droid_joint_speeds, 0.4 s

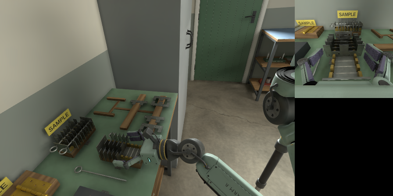R joints -102 64 93 136 155 43 -43, 746 160 903, 97 -3 -26, -4 -100 -1, 112. Torso joints 617. Base. Camera 517 494 1356, 28 -80 -54, -96 -28 -9

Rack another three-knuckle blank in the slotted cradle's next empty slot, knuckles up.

[0.40, 0.33, -0.45, 0.16, -0.33, 0.90, -0.42, 0.06, 0.001, 0.000, 0.000, 0.000]
